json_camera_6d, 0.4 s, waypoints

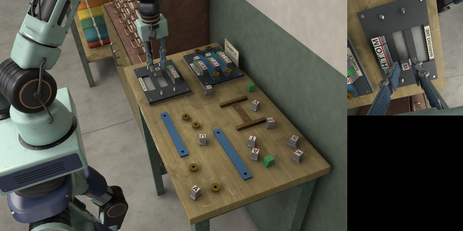R -60 -190 1241, 8 73 68, -94 29 -20, 30. Base. Camera 1622, -9 -73 -68
{"arm": {"position": [-0.060, -0.190, 1.241], "rotation": [0.341, 0.617, -0.710, -0.936, 0.290, -0.198], "gripper": 0.030}, "base": [0.000, 0.000, 0.000]}

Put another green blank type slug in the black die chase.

{"arm": {"position": [-0.026, -0.167, 1.195], "rotation": [0.349, 0.615, -0.708, -0.933, 0.296, -0.203], "gripper": 0.030}, "base": [0.000, 0.000, 0.000]}
